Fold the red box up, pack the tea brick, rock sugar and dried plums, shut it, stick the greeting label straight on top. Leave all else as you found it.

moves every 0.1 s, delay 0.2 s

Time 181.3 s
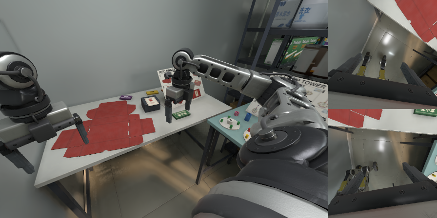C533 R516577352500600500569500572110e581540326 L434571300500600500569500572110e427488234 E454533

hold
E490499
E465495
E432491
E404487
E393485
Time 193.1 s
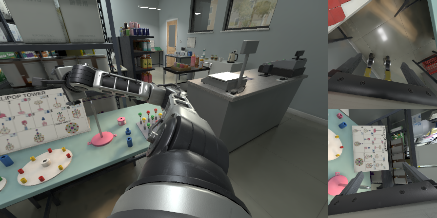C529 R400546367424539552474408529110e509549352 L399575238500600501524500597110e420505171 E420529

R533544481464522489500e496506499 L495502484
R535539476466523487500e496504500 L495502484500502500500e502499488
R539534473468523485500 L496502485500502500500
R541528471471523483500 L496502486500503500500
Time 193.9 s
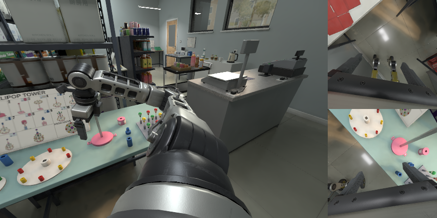C529 R433577345484598513505488599110e509548353 L394576224500600500531500595110e421506159 E420529

R504503455492511492500e478509498 L495502485500502500500
R487502450498507498500e464515495 L495502485500502500500
R481500448500505500500e458512493 L495502485500502500500
R480500448500505500500e457504492 L495503484500503500500
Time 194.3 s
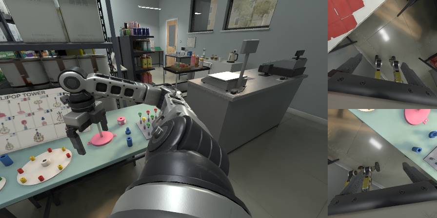C529 R438580327500600500523500597110e501550352 L392577217500600501534500594110e422507153 E420529

R480500448499506500500e457498490 L495502485
R481500448499506500500e458494488 L495502485499502500500
R481501448499505500500e457489485 L495502485499503500500
R481501448500505500500e457486482 L495502485
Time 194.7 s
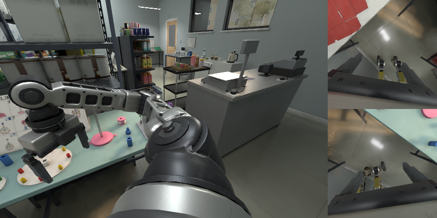C529 R431579307500600500530500595110e486551349 L390578212500600501537500593110e422508149 E420529

R481500448500506500500e458483479 L495502485500502500500
R482500448499506501500e460480475 L495502485500502500500
R482501449499506501500e461481471 L495503484500502500500
R486500460499504500500e470489475 L496502488500502500500
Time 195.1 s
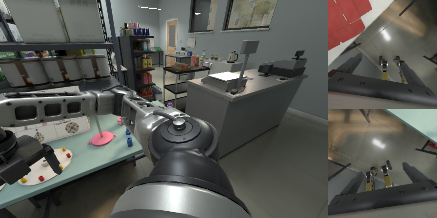C529 R422580282500600501538499592110e463543338 L388580205500600500540500592110e424509144 E420529

R493500481
hold
L501499501
R500500500
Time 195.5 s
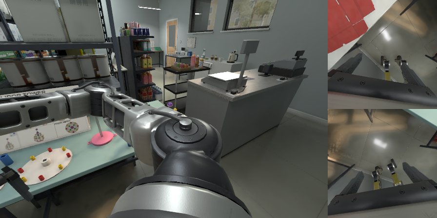C529 R418579272500600500542500591110e455539332 L387579201500600500542500591110e425509142 E420529

B502500500
B509500499
B520500498
B531500496
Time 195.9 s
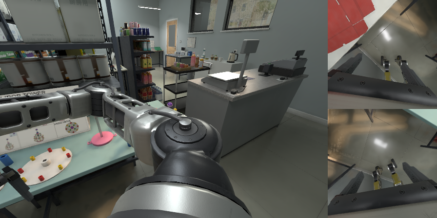C529 R418579272500600500542500591110e455540332 L387579201500600500542500591110e425509142 E420529

B540500495
B548500494
B555500493
B561499492
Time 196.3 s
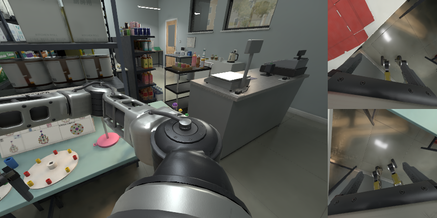C529 R418579272500600500542500591110e455540332 L387579201500600500542500591110e424509142 E420529

B565499491
B568499491
B569500491
B569500491
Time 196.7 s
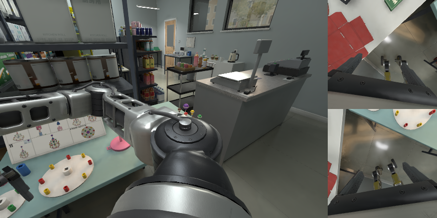C529 R418579272500600500542500591110e455540332 L387579201500600500542500591110e424509142 E420529

B567499491
B563499492
B557500493
B550500494
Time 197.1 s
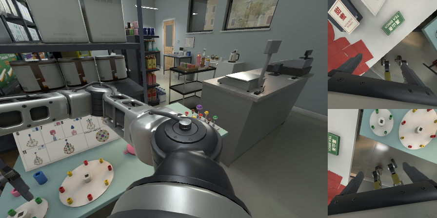C529 R418579272500600500542500591110e456540332 L387579201500600500542500591110e425509141 E420529

B543500494
B534500495
B524500497
B514500499
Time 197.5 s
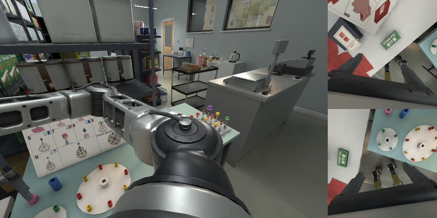C529 R418579272500600500542500591110e457540331 L387579201500600500542500591110e427509141 E420529

B505500501
B500500507
B500500516
B502500526
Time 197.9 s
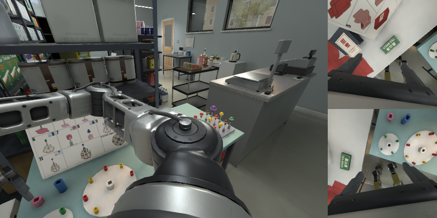C529 R418579272500600500542500591110e456540332 L387579201500600500542500591110e424509141 E420529

L499501499 B504500536
R499500499 B504500545
L500500499 B505500553
R500500499 B505500561
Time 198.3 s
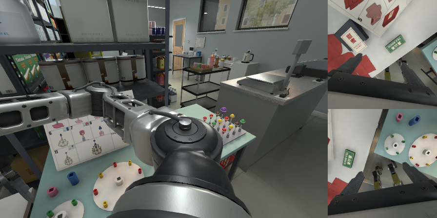C529 R418579272500600500542500591110e458540332 L387579201500600500542500591110e423509143 E420529

L500500499 B505500567
B505500572
R500500499 B506501576
B506501580
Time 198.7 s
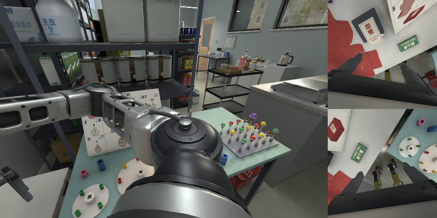C529 R418579272500600500542500591110e459540333 L387579201500600500542500591110e423509143 E420529

B506500582
B506500582
B506500581
B506501580
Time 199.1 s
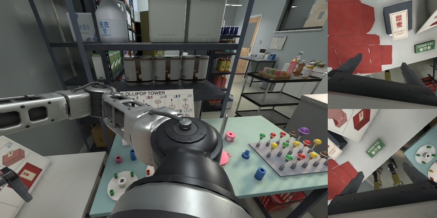C529 R418579272500600500542500591110e459540333 L387579201500600500542500591110e423509144 E420529

B506501577
B506500572
B505500567
B505500561
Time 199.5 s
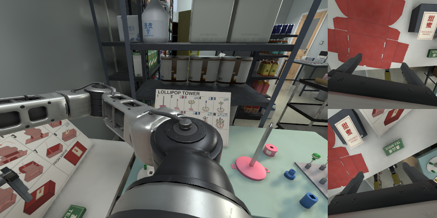C529 R418579272500600500542500591110e458540333 L387579201500600500542500591110e423509144 E420529

B504500553
B503500545
R501500501 B503500537
R501500501 L500500501 B502500527
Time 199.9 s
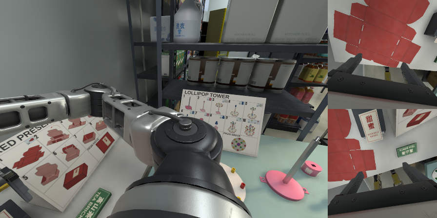C529 R418579272500600500542500591110e457540332 L387579201500600500542500591110e424509143 E420529

R500500501 B501500517
L500500502 B501500508
hold
R500500501
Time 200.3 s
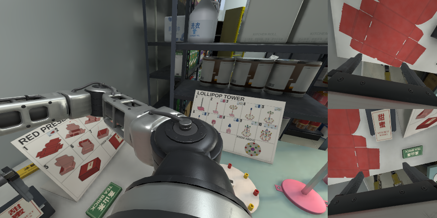C529 R418579272500600500542500591110e455540332 L387579201500600500542500591110e424509142 E420529

hold
hold
hold
hold
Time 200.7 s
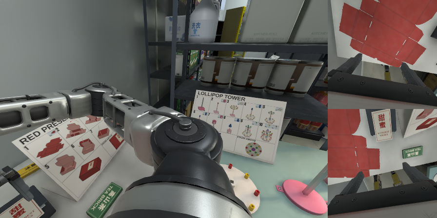C529 R418579272500600500542500591110e455540332 L387579201500600500542500591110e424509142 E420529

R500502500 L500502500
R500508500e500508500 L500508500e500508500
R500517500e500517500 L500517500e500517500
R500523500e500523500 L500523500e500523500
R500524500e500523500 L500524500e500523500
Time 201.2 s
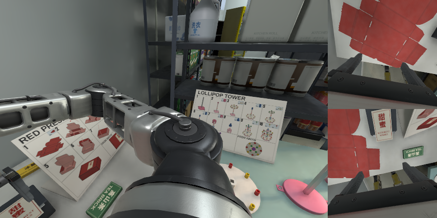C529 R418580272500600500542500591110e455540332 L387580201500600500542500591110e424510142 E420529

R500522500e500522500 L500522500e500522500
R500517500e500519500 L500517500e501519500
R500508500 L500508500
hold
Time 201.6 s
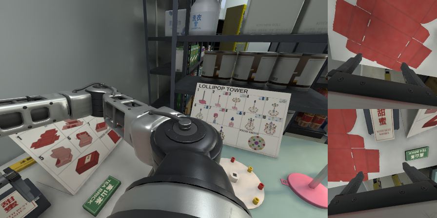C529 R418580272500600500542500591110e456540332 L387580201500600500542500591110e424509142 E420529

hold
hold
hold
E502500
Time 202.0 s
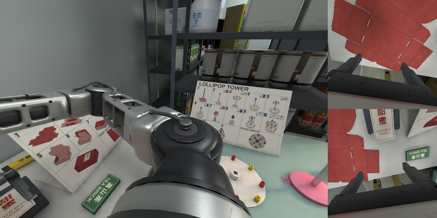C529 R418579272500600500542500591110e455539332 L387579201500600500542500591110e425509142 E420529

E513502
E536506
E567512
E599518
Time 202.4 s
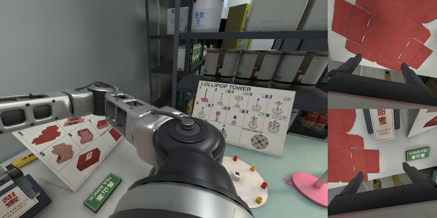C529 R419579274500600500544500590110e458539333 L386579204500600500544500590110e422509144 E422529

E626523
E646526
E657528
E658528
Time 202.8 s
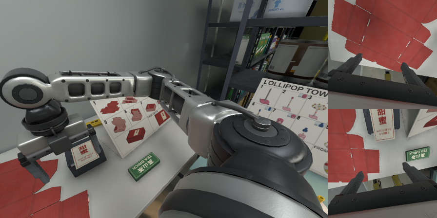C534 R454577308500600500582500557110e516537340 L391577262500600500582500557110e393507192 E451534

E650527
E632524
E607519
E574513
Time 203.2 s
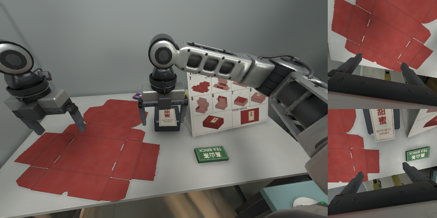C541 R514574320500600500600500496110e583534308 L437574322500600500600500496110e396504264 E488541

hold
hold
hold
hold
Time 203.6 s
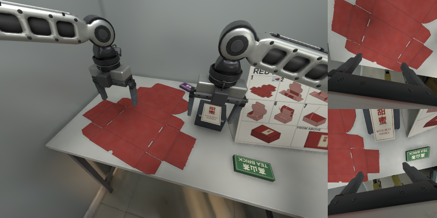C543 R536573314500600500596500472110e601533285 L462573335500600500596500471110e408503289 E502543

hold
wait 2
R482512505500503500490 L493512507500502500490
R463525510500505500480 L485525514500505500480
R454531512500506500500 L481532517500506500500
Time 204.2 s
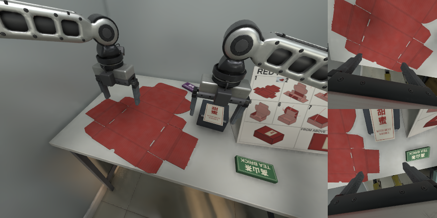C543 R535574315500600500595500469103e599534286 L462574337500600500595500469101e409504291 E503543

R455529512500506500490 L482530517500506500490
R455529511501506500500 L483528516500506500500
R455530512501506500490 L482529516500506500490
R455529512501506500500 L481530516500506500500e501516505
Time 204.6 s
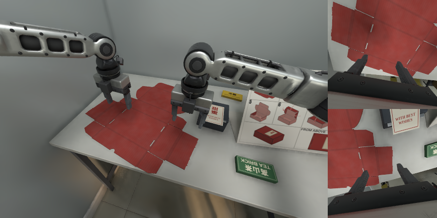C543 R518585319500600499592500462080e587538293 L456586343500600500592500462080e408510293 E503543

R455529512501506501490 L482529516501506500490e502515505
R455529512501507501500 L483529516501506500500e503516505
R458528511500506500500 L484528515500506500500
R473518507500504500500 L490517510
